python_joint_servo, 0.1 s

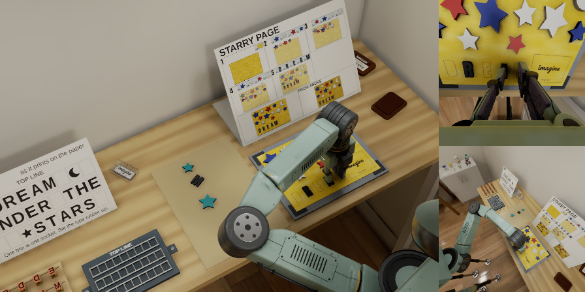R joints -36 106 79 120 69 86 -78, 581 -202 887, -1 -9 -100, -13 -99 9, 24. Torso joints 587. Base. Camera 112 531 2147, 48 -36 -80, -65 -76 -5
arm.servo_j([-0.633, 1.853, 1.378, 2.094, 1.210, 1.504, -1.363])
arm.gripper.move(0.024)
torso.move(0.587)
base.move(0.000, 0.000, 0.000)

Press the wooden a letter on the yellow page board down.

arm.servo_j([-0.639, 1.845, 1.383, 2.102, 1.219, 1.493, -1.362])
